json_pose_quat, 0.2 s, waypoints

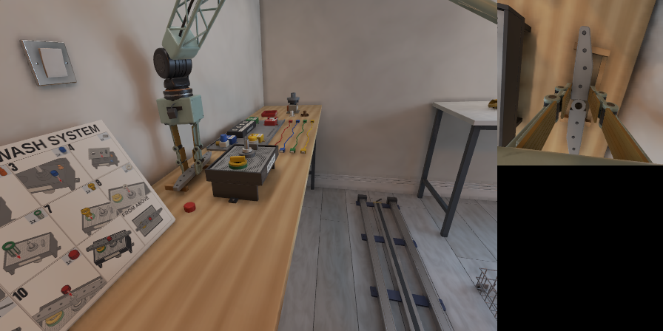R 881 -374 843, 0 0 -100, 100 8 0, 39. Base. Camera 426 307 1162, 31 -87 -39, -95 -30 -7
{"arm": {"position": [0.881, -0.374, 0.843], "rotation": [0.002, -0.679, -0.734, 0.000], "gripper": 0.039}, "base": [0.000, 0.000, 0.000]}

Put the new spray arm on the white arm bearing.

{"arm": {"position": [0.875, -0.374, 0.859], "rotation": [0.002, -0.681, -0.733, 0.000], "gripper": 0.033}}
